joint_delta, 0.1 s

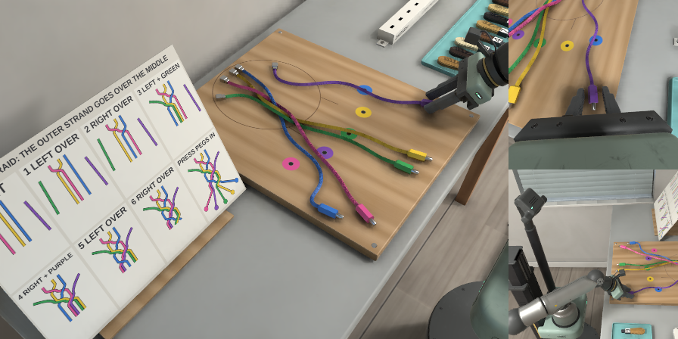R joints -71 -54 -49 136 -54 48 25, 406 -26 17, 63 24 -74, 36 -93 1, 34. Torso joints 245. Camera 184 870 751, 41 -52 -75, -79 -61 0

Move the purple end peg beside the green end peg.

R500500500500500500500467
